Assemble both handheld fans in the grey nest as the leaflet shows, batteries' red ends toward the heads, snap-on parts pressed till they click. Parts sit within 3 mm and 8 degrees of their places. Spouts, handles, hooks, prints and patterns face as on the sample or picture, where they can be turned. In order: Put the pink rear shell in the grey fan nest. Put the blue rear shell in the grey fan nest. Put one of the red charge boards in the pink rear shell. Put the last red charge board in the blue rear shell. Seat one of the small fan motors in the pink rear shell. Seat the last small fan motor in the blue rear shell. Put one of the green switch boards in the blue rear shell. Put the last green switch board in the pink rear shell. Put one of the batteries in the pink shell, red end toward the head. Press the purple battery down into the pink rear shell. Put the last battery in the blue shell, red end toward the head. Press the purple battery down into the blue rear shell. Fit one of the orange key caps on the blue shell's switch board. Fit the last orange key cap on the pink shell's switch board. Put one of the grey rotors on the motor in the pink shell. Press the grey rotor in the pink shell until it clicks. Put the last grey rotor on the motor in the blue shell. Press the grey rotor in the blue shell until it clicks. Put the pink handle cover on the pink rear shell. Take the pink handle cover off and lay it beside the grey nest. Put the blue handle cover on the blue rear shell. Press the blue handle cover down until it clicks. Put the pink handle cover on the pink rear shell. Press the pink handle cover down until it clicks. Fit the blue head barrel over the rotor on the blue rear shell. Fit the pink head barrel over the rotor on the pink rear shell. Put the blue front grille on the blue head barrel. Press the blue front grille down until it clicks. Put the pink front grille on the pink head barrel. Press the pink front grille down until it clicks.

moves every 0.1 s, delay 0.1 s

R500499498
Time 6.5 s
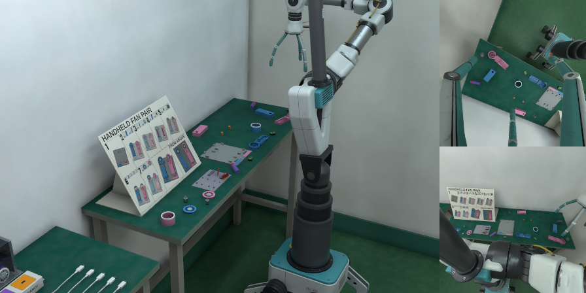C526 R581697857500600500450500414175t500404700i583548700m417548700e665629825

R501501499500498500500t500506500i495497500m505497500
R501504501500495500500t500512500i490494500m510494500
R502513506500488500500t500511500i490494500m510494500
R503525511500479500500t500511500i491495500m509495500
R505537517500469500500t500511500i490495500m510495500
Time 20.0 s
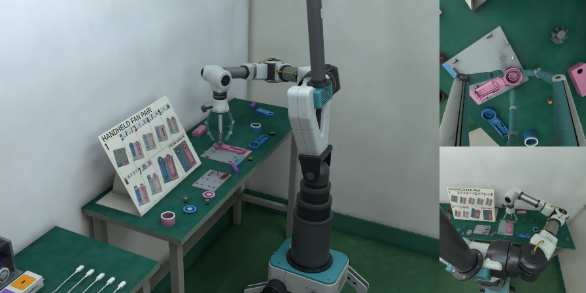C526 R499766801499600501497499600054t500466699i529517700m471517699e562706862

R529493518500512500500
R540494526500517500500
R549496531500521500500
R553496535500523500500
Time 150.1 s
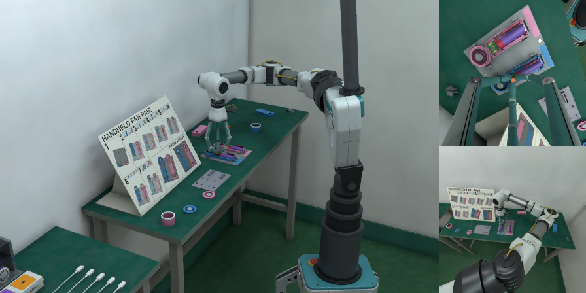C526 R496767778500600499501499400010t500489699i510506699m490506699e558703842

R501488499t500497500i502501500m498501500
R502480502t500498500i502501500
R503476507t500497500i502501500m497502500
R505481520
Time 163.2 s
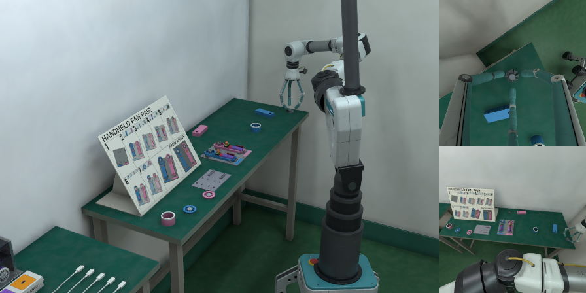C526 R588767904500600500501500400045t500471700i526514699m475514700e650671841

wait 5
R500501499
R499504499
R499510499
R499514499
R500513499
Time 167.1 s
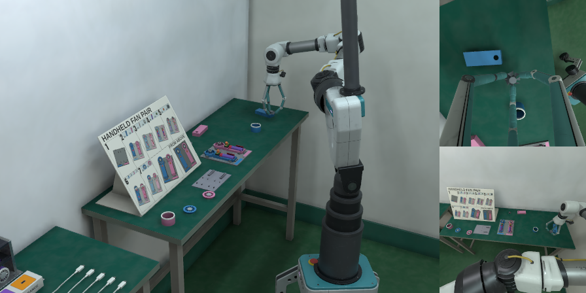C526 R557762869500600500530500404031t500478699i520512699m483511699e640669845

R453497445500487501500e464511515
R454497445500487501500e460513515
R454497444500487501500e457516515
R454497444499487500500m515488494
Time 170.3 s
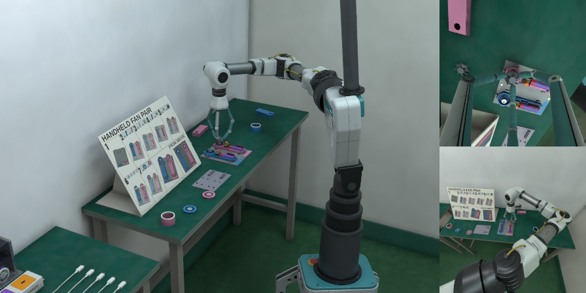C526 R498763801500600500577500436031t500478699i520511699m482510699e573697849

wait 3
R501499498500501500500
R502500497500502500500i485489494m514487494
R502502497
R502503498
R501504499
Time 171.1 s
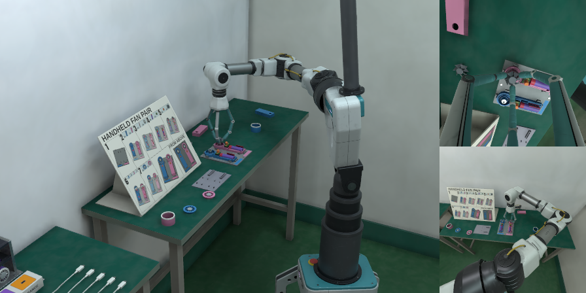C526 R498764801500600500576500435031t500477699i520511698m482510699e573697849

R501505499
R501505499
R501505499
hold
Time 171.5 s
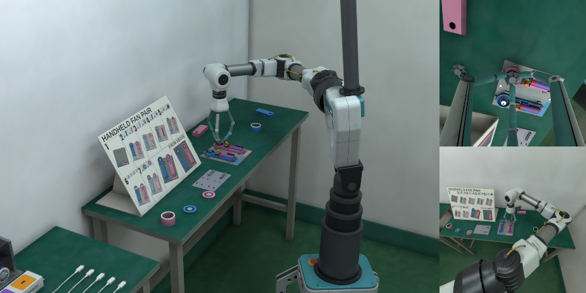C526 R498766801500600500576500435031t500477699i520511698m482510699e573698849

hold
Rt500511497i489491496m511492496
Rt500504499i496497499m504497499
Rt500499500i501500500m499500500
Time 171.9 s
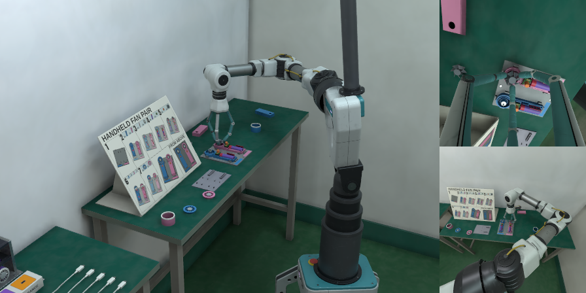C526 R498766801500600500576500435033t500476699i521511699m481510699e573698849

Rt500499500i501501500m499500500
Rt500499500i501501500m499501500
R501499499t500498500i502501500m498501500
Rt500497500i502501500m497501500
Rt500498500m497502500
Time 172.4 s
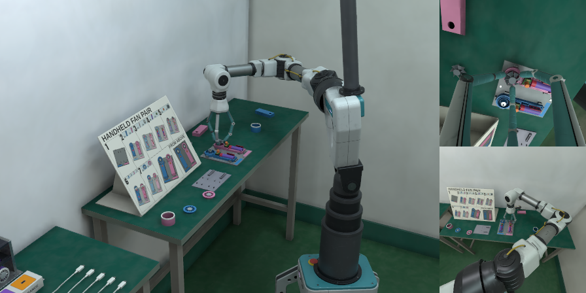C526 R498767801500600500576500435039t500473699i523513699m478511699e573698849

Rm497502500
Ri501501501m498502500
R501498499t500499500
R501496499
R501493499
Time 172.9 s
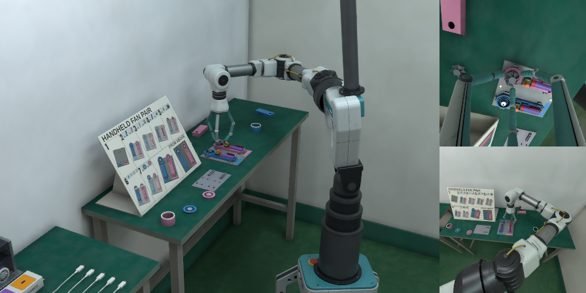C526 R498766801500600500576500435044t500472699i525514700m475514699e573698849

R501490499
R501488499
R501488499
R501490499
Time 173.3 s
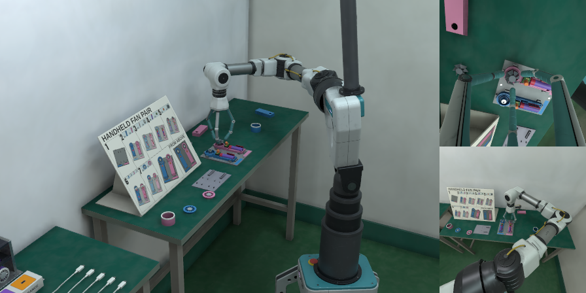C526 R498764801500600500576500435044t500472699i525514700m475514699e573697849

R501493499
hold
hold
hold
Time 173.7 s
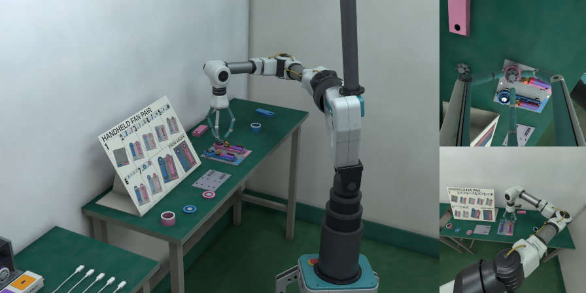C526 R498762801500600500576500435044t500472699i525514700m475514699e573697849

Rt500502500i497499500m503499500
Rt500504500i495498500m504498500
Rt500504500i496497500m504498500
R501499499t500504500i496497500m504498500
Rt500504500i496497500m504498500
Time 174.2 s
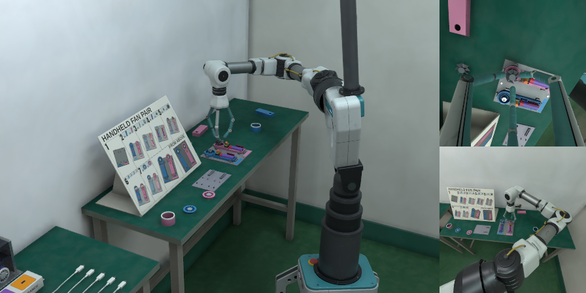C526 R498762801500600500576500435033t500476699i519511700m480511699e572697849

Rt500504500i495498500m504498500
Rt500504500i495498500m504498500
Rt500504500i496498500m504497500
Rt500504500i496497500m504497500
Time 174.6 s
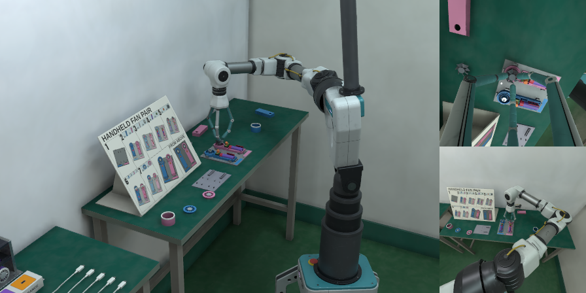C526 R498762801500600500576500435021t500482699i513508700m485509699e572697849

Rt500504500i496497500m504498500
Rt500504500i496497500m504498500
Rt500504500i496498500m504498500
Rt500504500i495498500m504498500
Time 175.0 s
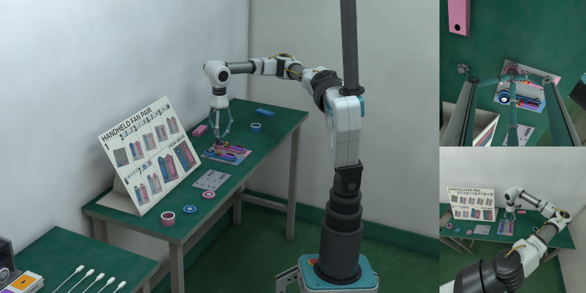C526 R498762801500600500576500435009t500487699i508505700m490506699e573697849

Rt500504500i495498500m504498500
Rt500504500i496497500m504498500
Rt500504500i497498500m504497500
Rt500504501m504497500
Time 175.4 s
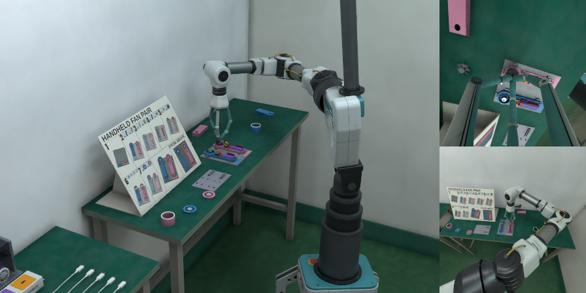C526 R498762801500600500576500435000t500492699i505502700m494503700e573697849

Rt500505500
Rt500502499i495498498m504498498
R501499499t500505498i492495497m509495497
hold
Rm508496497
R500499499i492496497
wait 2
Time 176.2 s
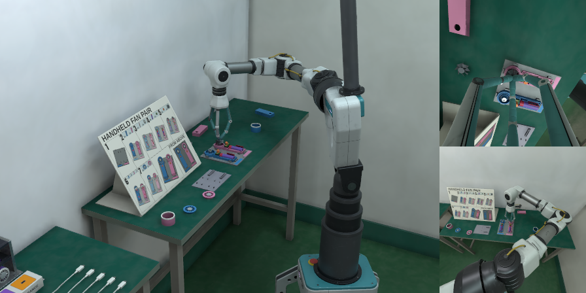C526 R498762801500600500576500435000t500494700i504502700m495502700e572697849

R501499499
Rt500505498i493496497
hold
R501499500m507496497
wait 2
R501501499
R501503499
R501505499
R501507499
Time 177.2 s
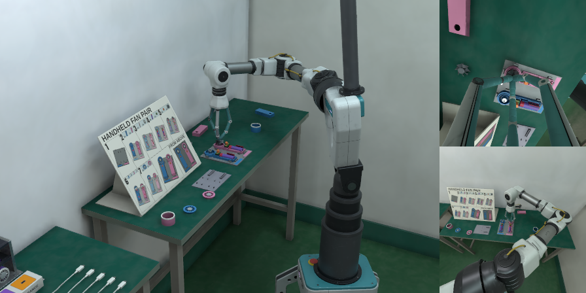C526 R498763801500600500576500435000t500494700i505502700m495502700e573697849

R501509499
R501510499
R500512500t500509497i488493495m512493495
R500513500t500514495i482490492m517490492
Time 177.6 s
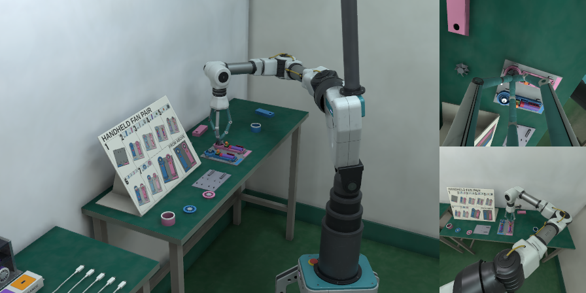C526 R498763801499600500576500435000t500494700i505502699m495502700e573697849

hold
Rm517490493
Rm518490493
hold
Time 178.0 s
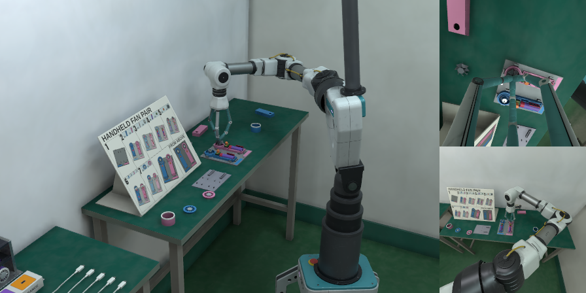C526 R497763801499600500576500435000t500494699i504502699m496502699e572697849

hold
R501508500
R501502500
R499492500
R496482501501500500500t500512495m517490493e497494500
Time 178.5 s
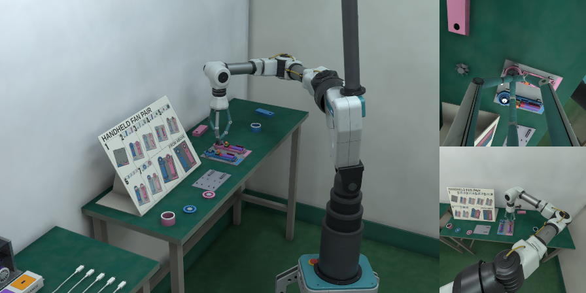C526 R497763801500600500576500435000t500495699i504502699m496502700e572698849

R487481503501500501500t500504497i491495495m508495495
R477484505502500502500t500488500i508505499m492505499
R465496508502500503500t500478501i520512500m480512500
R456504510502500504500t500479501i520512501m480512501
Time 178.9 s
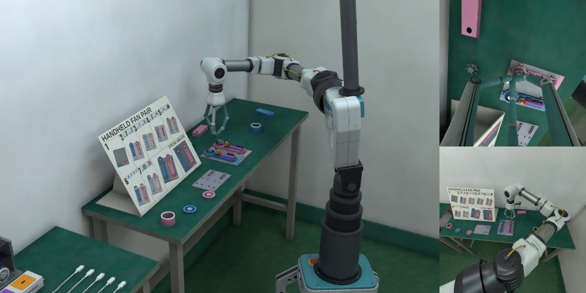C526 R490759803498600501576502435019t500482699i513507699m487507699e568697847

R451509511502500504500
R449511512503500504500t500497500
R451511511503500504500i501501500
R454510510503500505500
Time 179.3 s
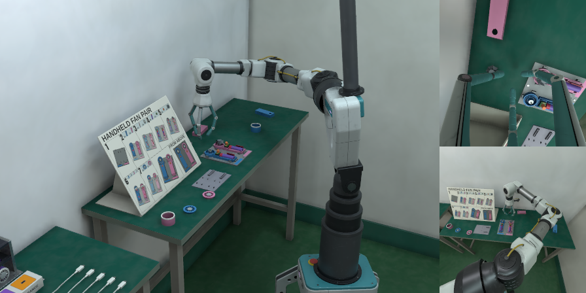C526 R474762807495600503576506435045t500471699i525514699m475514700e558700842

R463508509
R474506506
R485505503501500502500
R493505501
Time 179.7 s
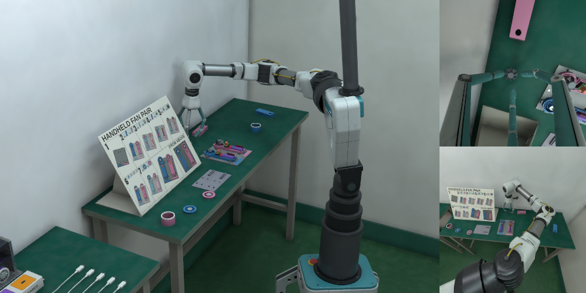C526 R463765810492600505576509435046t500471700i525514699m475514700e552701839

R498504500
hold
hold
hold
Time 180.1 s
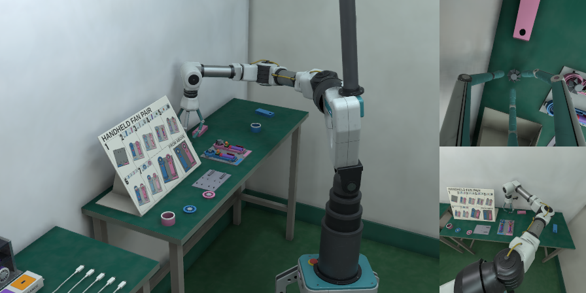C526 R462766810491599505576510435046t500471700i525514699m475514700e552702839

hold
R501502499
R501505499
R502510499
R501513499
R501513499
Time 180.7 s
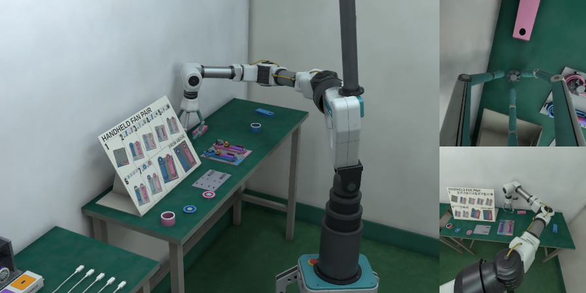C526 R463769810491599505576510435046t500471700i525514699m475514700e552703839

R501511499
hold
hold
hold
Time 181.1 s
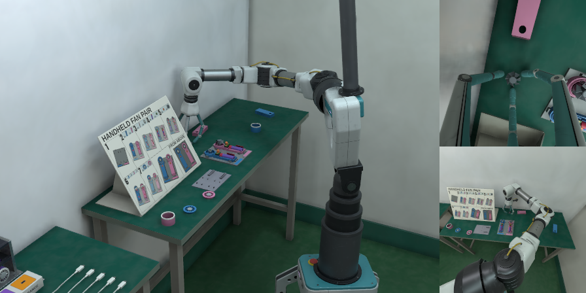C526 R463772810491599505576510435046t500471700i525514699m475514700e553704839

R501499499t500503500i498499500m503499500
Rt500505500i496498500m504498500
Rt500505500m504498500
Rt500505500i496498500m504497500
